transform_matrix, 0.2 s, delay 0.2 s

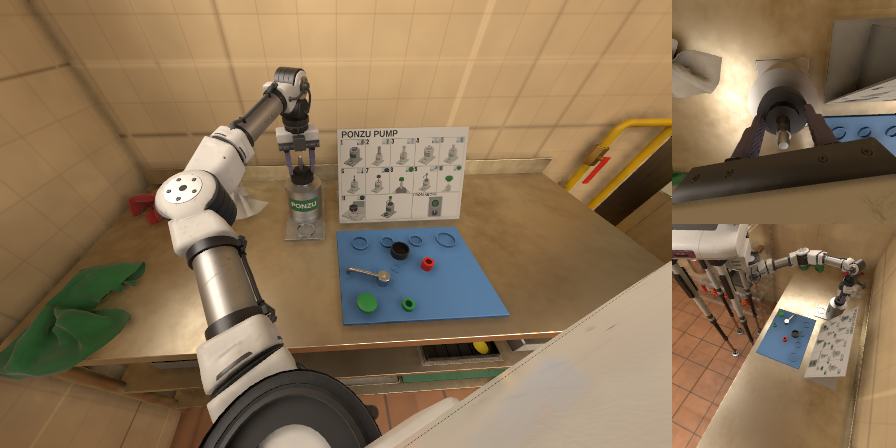R 841 -186 1064, 0 0 -100, -18 -98 0, 55. Base. Head -24 44. Camera 245 -33 1419, 65 -29 -70, -41 -91 0
matrix: 0.984 -0.180 -0.004 0.841 -0.180 -0.984 0.000 -0.186 -0.004 0.000 -1.000 1.064; gripper: 0.055
base: 0.000 0.000 0.000
head: -0.421 0.771

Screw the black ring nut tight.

matrix: 0.992 0.125 -0.003 0.841 0.125 -0.992 0.003 -0.186 -0.002 -0.004 -1.000 1.069
head: -0.423 0.771
